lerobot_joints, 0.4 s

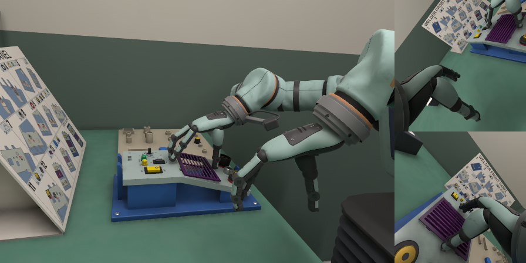R joints 83 55 -51 124 71 -109 107, 578 -97 64, 26 3 -97, 96 10 26, 81, tips 12 -8 104, 20 87 105, 5 87 105. L joints 120 76 -83 132 97 -87 105, 503 133 103, 0 0 -100, -99 15 0, 81, tips 13 10 103, 17 -88 105, 3 -88 105. Torso joints 104. Base. Camera 661 447 294, -15 -94 -29, -99 13 7
{"right_j1.pos": 82.7, "right_j2.pos": 54.9, "right_j3.pos": -50.7, "right_j4.pos": 124.2, "right_j5.pos": 70.9, "right_j6.pos": -108.5, "right_j7.pos": 107.0, "right_grip.pos": 100, "right_thumb_x.pos": 12.4, "right_thumb_y.pos": -7.8, "right_thumb_z.pos": 104.0, "right_index_x.pos": 20.3, "right_index_y.pos": 86.5, "right_index_z.pos": 105.2, "right_middle_x.pos": 5.3, "right_middle_y.pos": 86.8, "right_middle_z.pos": 105.4, "left_j1.pos": 120.1, "left_j2.pos": 76.2, "left_j3.pos": -82.7, "left_j4.pos": 132.2, "left_j5.pos": 97.3, "left_j6.pos": -86.7, "left_j7.pos": 105.3, "left_grip.pos": 100, "left_thumb_x.pos": 12.8, "left_thumb_y.pos": 9.6, "left_thumb_z.pos": 103.2, "left_index_x.pos": 17.2, "left_index_y.pos": -88.1, "left_index_z.pos": 104.6, "left_middle_x.pos": 3.2, "left_middle_y.pos": -88.2, "left_middle_z.pos": 105.1, "t1.pos": 103.7, "forward.pos": 0.0, "left.pos": 0.0, "turn_left.pos": 0.0}

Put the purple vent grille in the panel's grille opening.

{"right_j1.pos": 82.8, "right_j2.pos": 54.7, "right_j3.pos": -50.6, "right_j4.pos": 123.4, "right_j5.pos": 70.6, "right_j6.pos": -108.0, "right_j7.pos": 106.3, "right_grip.pos": 100, "right_thumb_x.pos": 12.9, "right_thumb_y.pos": -7.2, "right_thumb_z.pos": 103.8, "right_index_x.pos": 20.2, "right_index_y.pos": 86.6, "right_index_z.pos": 105.5, "right_middle_x.pos": 5.3, "right_middle_y.pos": 87.0, "right_middle_z.pos": 105.4, "left_j1.pos": 120.1, "left_j2.pos": 76.2, "left_j3.pos": -82.7, "left_j4.pos": 132.2, "left_j5.pos": 97.3, "left_j6.pos": -86.7, "left_j7.pos": 105.3, "left_grip.pos": 100, "left_thumb_x.pos": 12.6, "left_thumb_y.pos": 10.4, "left_thumb_z.pos": 103.1, "left_index_x.pos": 17.3, "left_index_y.pos": -88.1, "left_index_z.pos": 104.6, "left_middle_x.pos": 3.3, "left_middle_y.pos": -88.3, "left_middle_z.pos": 104.9, "t1.pos": 103.7, "forward.pos": 0.0, "left.pos": 0.0, "turn_left.pos": 0.0}
